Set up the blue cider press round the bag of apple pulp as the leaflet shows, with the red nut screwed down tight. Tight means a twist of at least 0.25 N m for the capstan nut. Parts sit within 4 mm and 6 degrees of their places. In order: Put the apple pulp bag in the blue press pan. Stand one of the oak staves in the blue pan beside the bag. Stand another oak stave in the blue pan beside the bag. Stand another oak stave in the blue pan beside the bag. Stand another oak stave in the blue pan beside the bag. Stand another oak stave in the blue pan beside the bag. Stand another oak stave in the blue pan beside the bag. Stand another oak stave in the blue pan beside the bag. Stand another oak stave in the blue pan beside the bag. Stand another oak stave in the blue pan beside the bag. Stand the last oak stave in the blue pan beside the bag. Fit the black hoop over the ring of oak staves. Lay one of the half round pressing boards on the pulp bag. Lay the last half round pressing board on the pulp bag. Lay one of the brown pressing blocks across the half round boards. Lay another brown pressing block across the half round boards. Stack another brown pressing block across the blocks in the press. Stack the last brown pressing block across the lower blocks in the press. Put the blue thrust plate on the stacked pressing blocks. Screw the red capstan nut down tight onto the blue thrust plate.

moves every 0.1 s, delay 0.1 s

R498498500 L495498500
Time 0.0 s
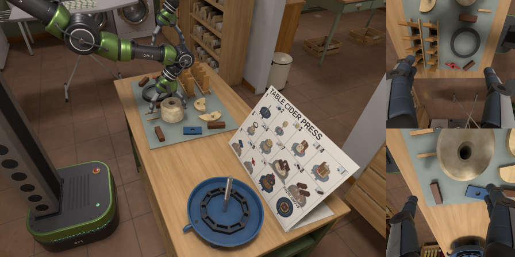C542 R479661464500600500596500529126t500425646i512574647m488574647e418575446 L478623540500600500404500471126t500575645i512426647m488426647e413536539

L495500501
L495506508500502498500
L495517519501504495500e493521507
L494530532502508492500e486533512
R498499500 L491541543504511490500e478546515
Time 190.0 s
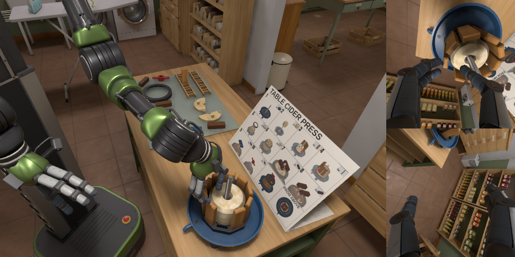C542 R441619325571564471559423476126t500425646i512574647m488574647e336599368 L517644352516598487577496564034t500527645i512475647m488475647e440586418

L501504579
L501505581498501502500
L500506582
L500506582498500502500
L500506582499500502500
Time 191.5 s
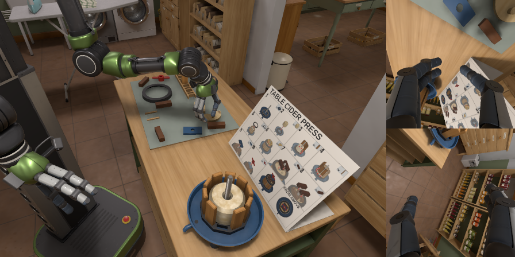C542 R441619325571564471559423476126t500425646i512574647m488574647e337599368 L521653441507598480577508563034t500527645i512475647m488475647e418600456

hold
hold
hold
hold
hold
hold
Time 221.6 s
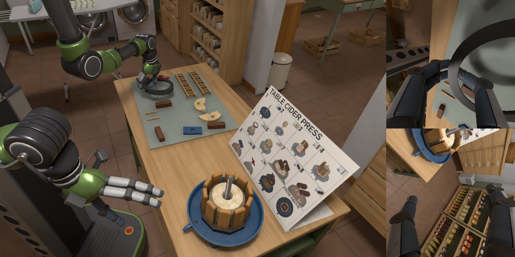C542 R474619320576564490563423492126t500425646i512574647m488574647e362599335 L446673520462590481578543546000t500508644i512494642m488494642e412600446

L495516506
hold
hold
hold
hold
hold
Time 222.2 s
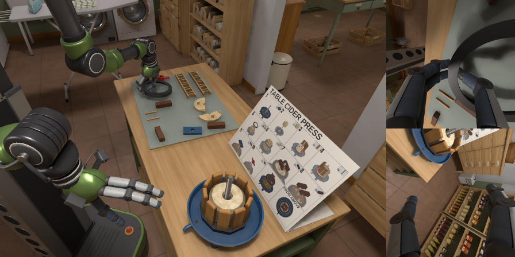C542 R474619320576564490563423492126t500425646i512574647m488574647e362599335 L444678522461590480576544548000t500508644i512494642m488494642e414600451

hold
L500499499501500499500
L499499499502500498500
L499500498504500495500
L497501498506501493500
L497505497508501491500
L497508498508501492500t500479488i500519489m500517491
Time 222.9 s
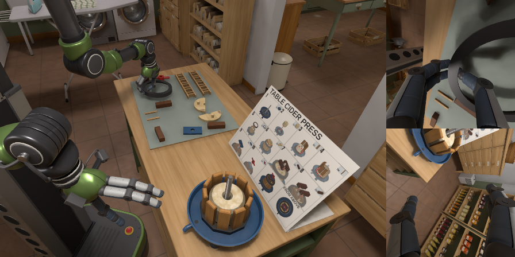C542 R474619320576564490563423492126t500425646i512574647m488574647e362599335 L444679522465592484578538549000t500508644i512494642m488494642e412600447

L497512498
L498513499503500496500
L499514499
L500513500
L500508500
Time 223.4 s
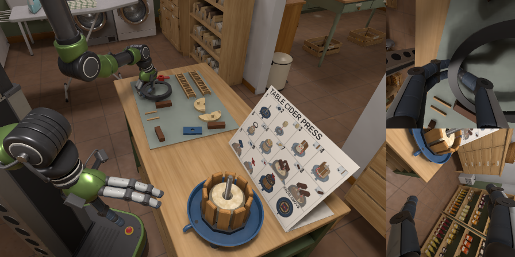C542 R474619320576564490563423492126t500425646i512574647m488574647e362599335 L444685522470595489581531550000t500508643i512493642m488494642e411600445

hold
hold
hold
L499500499500500500500t500489495i500510495m500509496
Lt500499500i500501500m500501500
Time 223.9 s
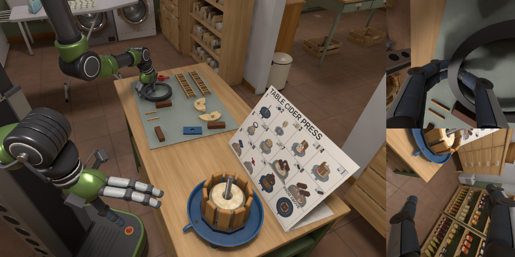C542 R473619320576564490563423492126t500425646i512574647m488574647e362599335 L444686522471595489581531550000t500508643i512493642m488494642e411600445

Lt500501500i500499500m500499500
Lt500503500i500498500m500498500
Lt500504500i500498500m500497500
Lt500512501i500491501m500491501
Lt500524502i500480502m500480502
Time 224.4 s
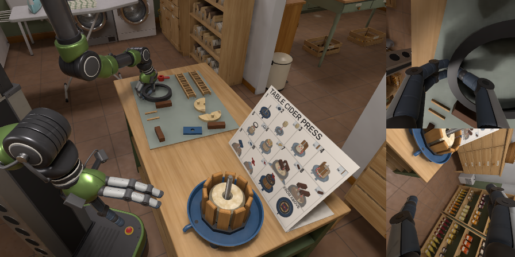C542 R473619320576564490563423492126t500425646i512574647m488574647e362599335 L444686522470595489581531550002t500509643i512490643m488490643e411600445

Lt500528503i500483503m500483503
Lt500528502
Lt500526502i500495501
Lt500524502
Lt500522502m500499500
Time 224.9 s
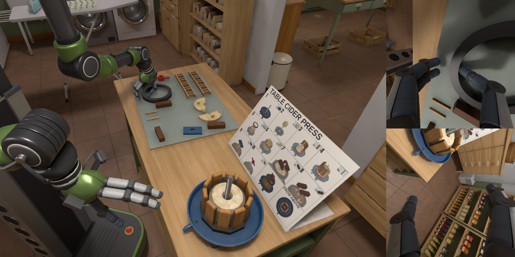C542 R473619320576564490563423492126t500425646i512574647m488574647e362599335 L444685522471595490581530551038t500527642i512472646m488472646e411600445

L501503501t500521503
L503498501m500499500
L505489502t500519504
L508478503
L509473504t500509502
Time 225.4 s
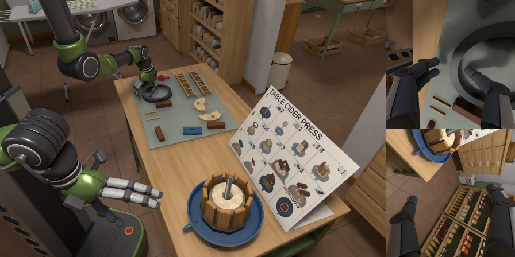C542 R473619320576564490563423492126t500425646i512574647m488574647e362599335 L444683522472595490581530551051t500539645i512471646m488471646e411600445

L508473503t500492500
L505481501t500484499
L502489500t500484498
Lt500490499
hold
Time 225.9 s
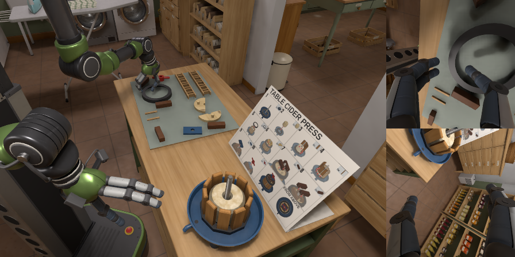C542 R473619320576564490563423492126t500425646i512574647m488574647e362599335 L448675523471595489581531550045t500533646i512471646m488471646e411600445

hold
hold
hold
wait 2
L499500499
hold
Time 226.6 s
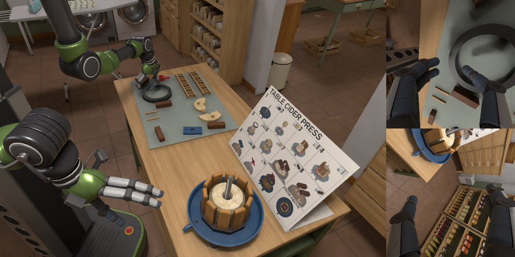C542 R473619320576564490563423492126t500425646i512574647m488574647e362599335 L448675523471595489581531550042t500531646i512471646m488471646e411600445

hold
L497496499503500493500
L495493498507500486500
L492493498511501477500
L490496497514501471500
L489499497516500468500
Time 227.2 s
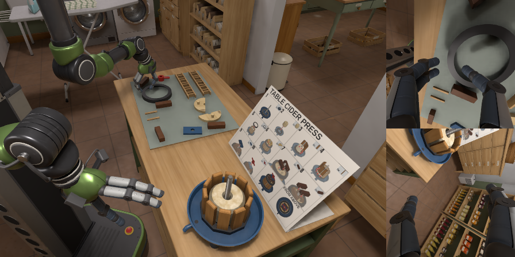C542 R474619320576564490563423492126t500425646i512574647m488574647e362599335 L447673523491600498585509551042t500531646i512471646m488471646e407600436

L490502498517499468500
L492508500514499474500
L494514500511499481500
L497513501
hold
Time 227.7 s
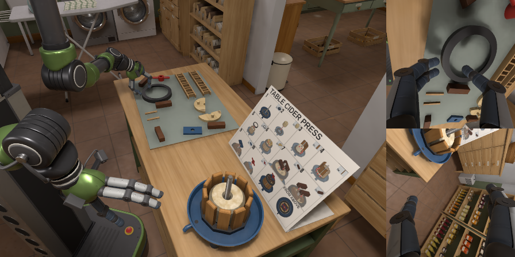C542 R473619320576564490563423492126t500425646i512574647m488574647e362599335 L444677523525596515581471550042t500531646i512471646m488471646e406599425

hold
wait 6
L500500500
hold
hold
L499508499t500495500i500504500m500504500
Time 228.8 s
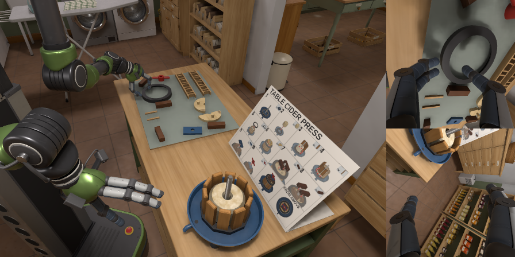C542 R473619320576564490563423492126t500425646i512574647m488574647e362599335 L445677523526595516581470550042t500531646i512471646m488471646e406599425

L499516499
L499523499t500495500i500504500m500504500
L499522500t500495500i500504500m500504500
L499517500500500499500t500495500i500504500m500504500
L499511500t500495500i500504500m500504500
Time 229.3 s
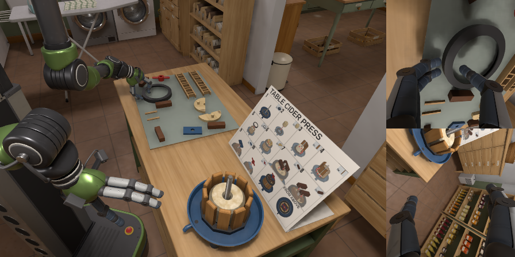C542 R473619320576564490563423492126t500425646i512574647m488574647e362599335 L445684523526595516581470550031t500524646i512476646m488476646e407600428

L499506499t500495500i500504501m500504501
Lt500495500i500503501m500503501
Lt500495500i500503501m500503501
Lt500495500i500503501m500503501
Lt500500499i500503501m500503501
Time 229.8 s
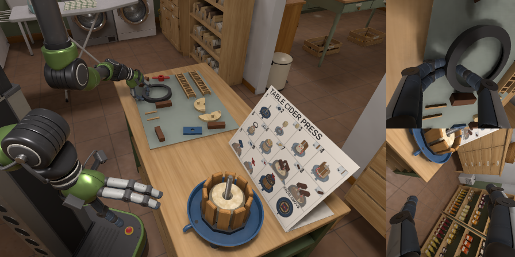C542 R473619320576564490563423492126t500425646i512574647m488574647e362599335 L444686523526595516581469550016t500517646i512483646m488483646e407600428

Lt500494498i500502500m500502500
Lt500482492i500511496m500511496
Lt500470484i500519491m500519491
Lt500468480i500522489m500523489
Lt500468481
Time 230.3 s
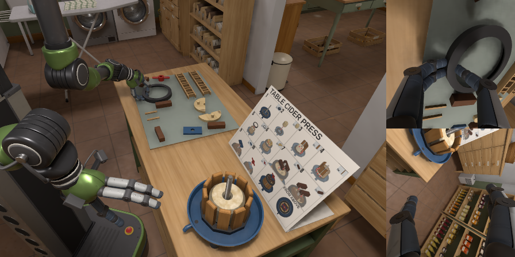C542 R473619320576564490563423492126t500425646i512574647m488574647e362599335 L444686523526595516581470550012t500514644i512486645m488485645e407600429

Lt500469482i500522490
Lt500471483
Li500523489m500524489
hold
L500496500
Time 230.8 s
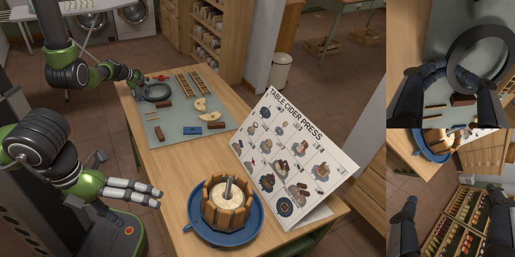C542 R473619320576564490563423492126t500425646i512574647m488574647e362599335 L444686523526595516581470550011t500514644i512486645m488485645e407600429

L500485500
L503470498500502500500
L507454494500505500500
L514447485499510501500
L525446474498517501500
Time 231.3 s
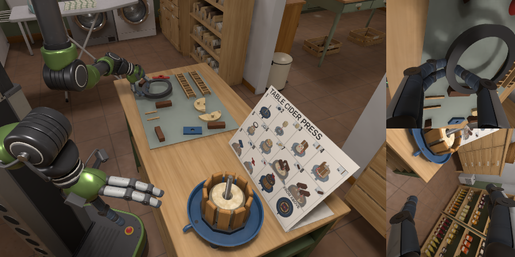C542 R474619320576564490563423492126t500425646i512574647m488574647e362599335 L446677522526596514583471548011t500514644i512486645m488485645e406600426

L536452462497523502500
L545459452496529503500
L549466445496531504500
L550470440496531504500
L548473436496529503500
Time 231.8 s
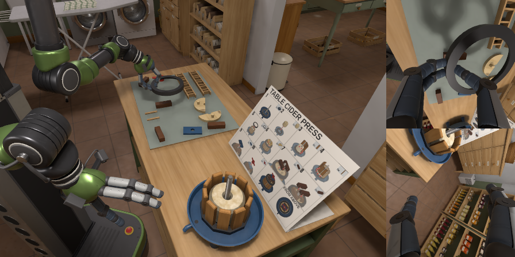C542 R474619320576564490563423492126t500425646i512574647m488574647e362599334 L463658502522598500597478514011t500514644i512486645m488485645e400598421

L545474433497526503500
L542475431497523502500
L539475429498521501500
L537475428498519500500
L534476426498517500500
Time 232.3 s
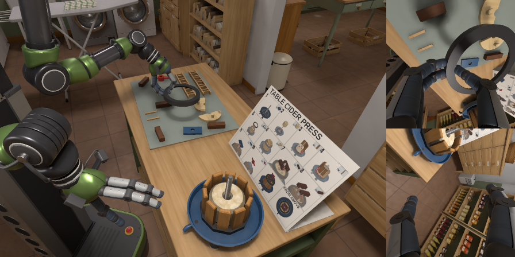C542 R474619320576564490563423492126t500425646i512574647m488574647e362599334 L480648474515598491597483483011t500514644i512486645m488485645e391598423

L532477425498515499500
L531478424499514499500t500472484m500524488
L530478423499513498500
L530478423499513498500
L529478422499513497500
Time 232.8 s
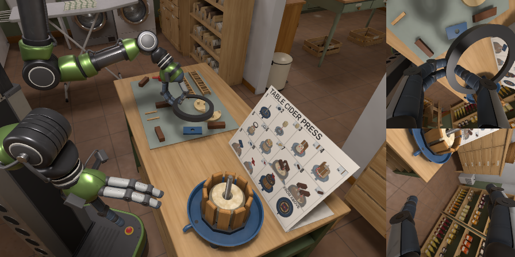C542 R473619320576564490563423492126t500425646i512574647m488574647e362599335 L492640443513599489592484464011t500514644i512486645m488485645e387598433

L528479422499513497500
L528480421499513496500
L527480421499513496500
L527481421499514496500
L527481421499515495500
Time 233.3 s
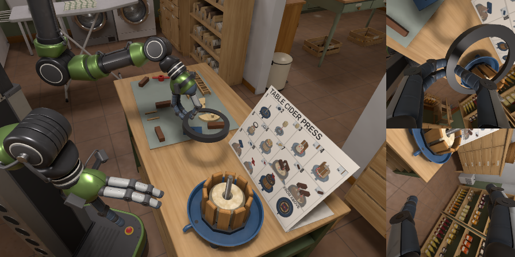C542 R474619320576564490563423492126t500425646i512574647m488574647e362599335 L503633412513598487583482448011t500514644i512486645m488485645e398600440

L528482421499515495500
L528482420498516495500
L527485423498515495500
L525489429498515495500
L520497441499512496500
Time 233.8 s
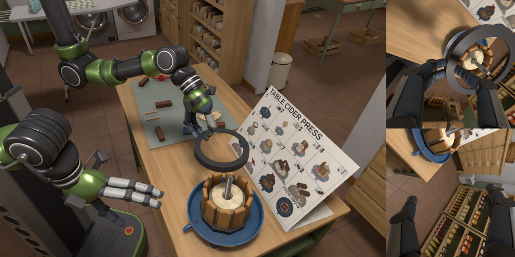C542 R474619320576564490563423492126t500425646i512574647m488574647e362599335 L513627383515598484571478433011t500514644i512486645m488485645e413600437

L515504457499509496500
L509514473499506497500
L505523486
L501530495
L500534499t500472485i500524488m500525487
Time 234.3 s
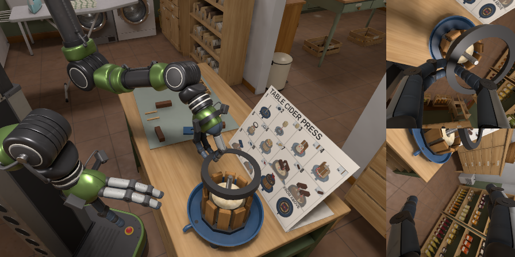C542 R473619320576564490563423492126t500425646i512574647m488574647e361599335 L518633368516597482563476426011t500514644i512486645m488485645e423599431

L499534501
L499530501
L499522500
hold
hold
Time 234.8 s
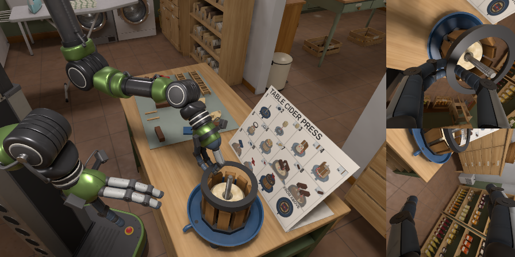C542 R474619320576564490563423492126t500425646i512574647m488574647e361599335 L518645368516597482563476426011t500514644i512486645m488485645e422599432

L498499501
hold
hold
L499498500498500499500
hold
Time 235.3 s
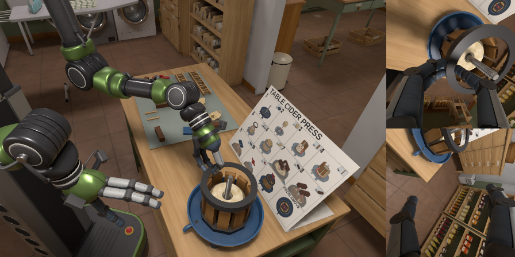C542 R473619320576564490563423492126t500425646i512574647m488574647e361599335 L518645368517597481563475426011t500514644i512486645m488485645e421599432

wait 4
L499498501
L498497501
hold
Lt500473486
hold
hold
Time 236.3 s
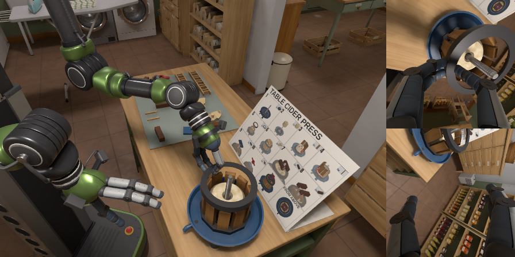C542 R474619320576564490563423492126t500425646i512574647m488574647e361599335 L518645368517597481563474426011t500514644i512486645m488485645e421599432

L500503500501500501500
L500509500502500502500
L500514500502500502500
L499517501
L499517501
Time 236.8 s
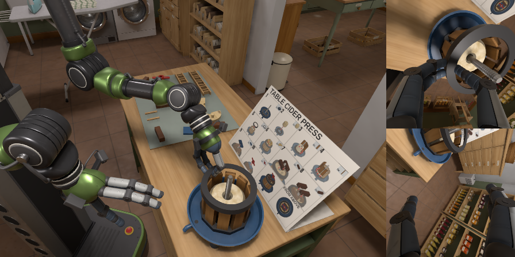C542 R473619320576564490563423492126t500425646i512574647m488574647e361599335 L518648368515597483563477426011t500514644i512486645m488485645e422599431

L499515501
hold
hold
L499500500
L499500500500500500500
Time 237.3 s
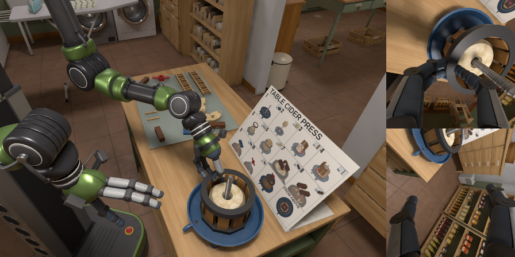C542 R473619320576564490563423492126t500425646i512574647m488574647e361599335 L518653368514597483563478426011t500514644i512486645m488485645e423599431

hold
hold
hold
L499500501500500500500t500486494i500513495m500513495
Lt500499500i500500501m500500501
Lt500501500i500498500m500498500
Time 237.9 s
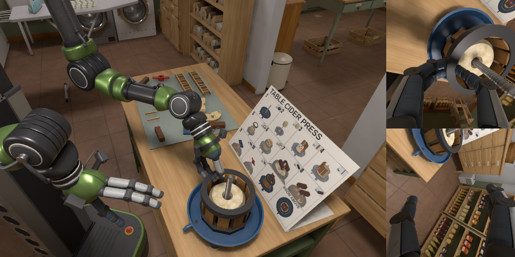C542 R473619320576564490563423492126t500425646i512574647m488574647e361599335 L518653368514598484563479426013t500515645i512485645m488485645e423599431

Lt500502500i500497500m500497500
L499500500t500503500i500496500m500496500
Lt500509500i500492501m500491501
Lt500510500m500493501
Lt500507500i500494501
Lm500497500
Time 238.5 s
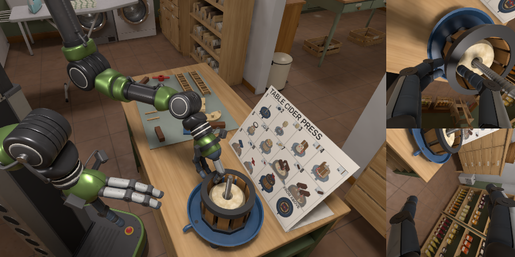C542 R474619320576564490563423492126t500425646i512574647m488574647e361599335 L518653368514598483563478426030t500525645i512477646m488477646e423599431

hold
L499493501m500499500
L499483501i500499500
L499474502
L499470504500499500500
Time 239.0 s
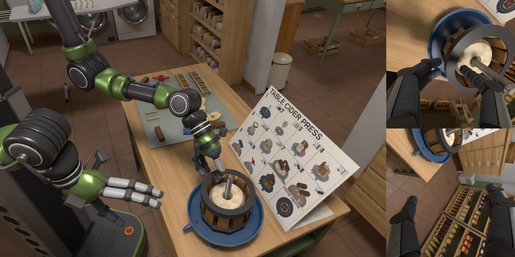C542 R474619320576564490563423492126t500425646i512574647m488574647e361599335 L518651368514598483563478426034t500526645i512475646m488475646e423599431

L500474514500497500500
L501482528501493501500
L503493546502489501500
L505504562502485502500
L506512573502482502500
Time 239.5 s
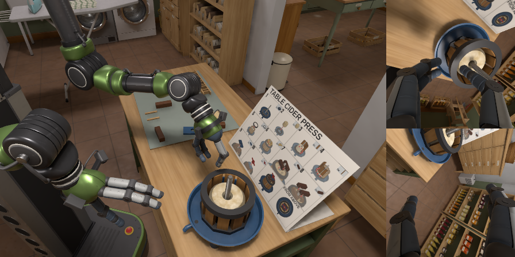C542 R473619320576564490563423492126t500425646i512574647m488574647e361599335 L520643381515598486571480432034t500526645i512475646m488475646e419600434

L506516579502480503500
L507518582503480503500
L507519582503479504500
L507520582503479504500
L507520582503478504500
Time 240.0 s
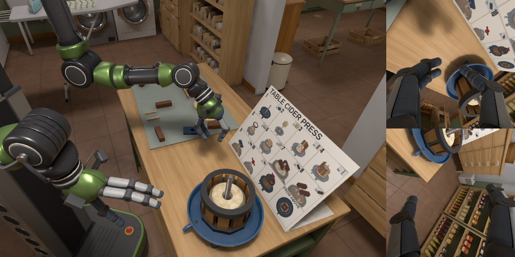C542 R473619320576564490563423492126t500425646i512574647m488574647e362599335 L523650414513599492588485455034t500526645i512475646m488475646e415600438

L507519583503479505500
L507519583503479505500
L508518583502479505500
L508519583502478505500
L508519582502479505500
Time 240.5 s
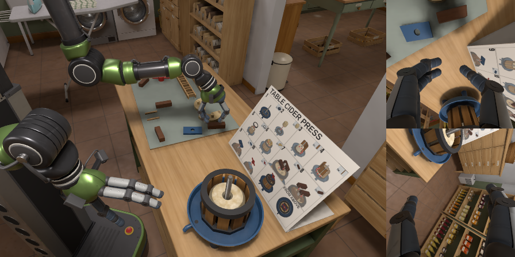C542 R474619320576564490563423492126t500425646i512574647m488574647e362599335 L527659447507600498598493482034t500526645i512475646m488475646e420600440

L508520582502479505500
L507522575501481504500
L506524564501484504500
L504526546501489503500
L502527528501493502500
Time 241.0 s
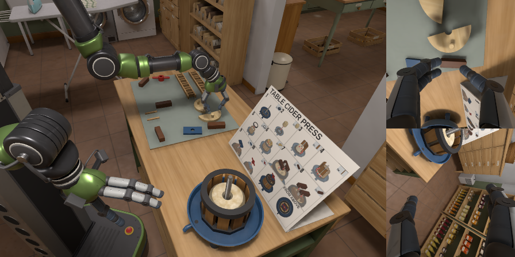C542 R474619320576564490563423492126t500425646i512574647m488574647e361599335 L530668476501600499600499507034t500526645i512475646m488475646e432597447

L500523513
hold
L499505501
hold
hold
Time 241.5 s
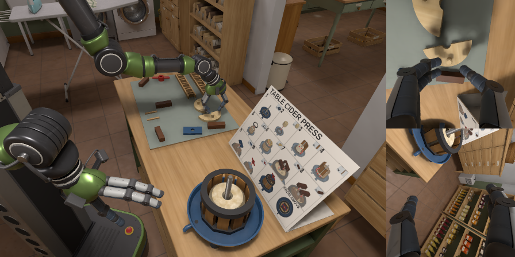C542 R473619320576564490563423492126t500425646i512574647m488574647e361599335 L531674479500600500599500510034t500526645i512475646m488475646e435596449

hold
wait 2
L500506500t500496500i500505500m500504500
L500513500
L499519500t500496500
L499519500501500500500t500496500i500505500m500504500
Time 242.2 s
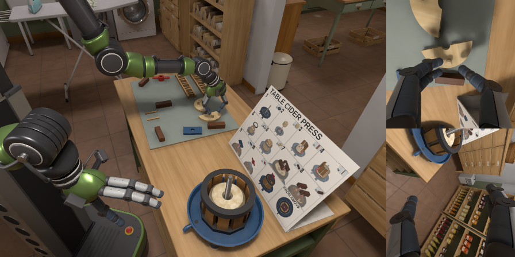C542 R474619320576564490563423492126t500425646i512574647m488574647e361599335 L531678479500600500599500510027t500523645i512479646m488478646e436596449

L499515500t500496500i500505500
L499509500t500496500i500505500m500504500
Lt500496500i500505500m500504500
Lt500496500i500505500
Lt500496500i500505500m500504500
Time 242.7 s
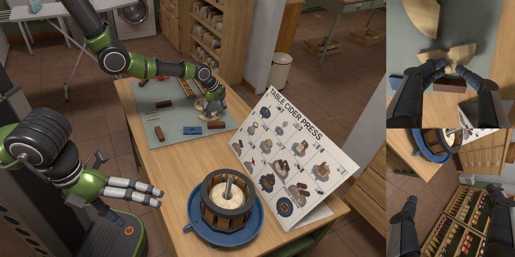C542 R474619320576564490563423492126t500425646i512574647m488574647e361599335 L531682480500600501599500510015t500517645i512486647m488483646e437595450

L499499499t500496500i500505500
Lt500496500i500505500m500504500
Lt500496501i500505500m500504501
Lt500496501i500505500
Lt500501500i500505500m500504500
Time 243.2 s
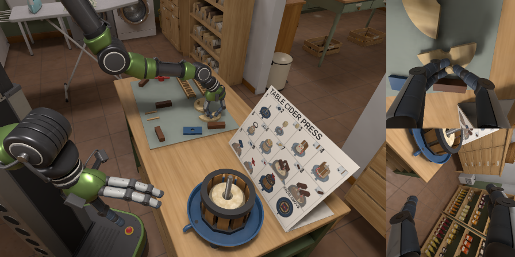C542 R474619320576564490563423492126t500425646i512574647m488574647e361599335 L531682479500600501599500510005t500512646i512491647m488488647e437595450

Lt500498499i500502499m500502499
Lt500494497i500504498m500504498
L499500499t500492497
hold
Lt500496499m500503499
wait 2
L499487499
